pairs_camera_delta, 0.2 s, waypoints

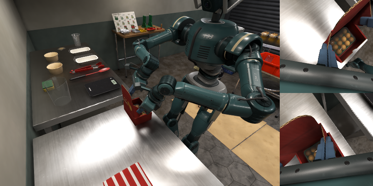R -56 6 808, -52 72 46, -14 -61 78, 1. L 0 81 703, -48 52 71, 40 -59 70, 1. Base. Camera 606, 0 -80 -60

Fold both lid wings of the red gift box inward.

R: position x=-1 y=-2 z=+4 rotation rx=-0.5 ry=-5.4 rz=-5.3 grip=-1 | L: position x=-1 y=+2 z=+1 rotation rx=+0.0 ry=+0.8 rz=+0.6 grip=-1 | base forward=+0 left=+0 turn_left=+0.0
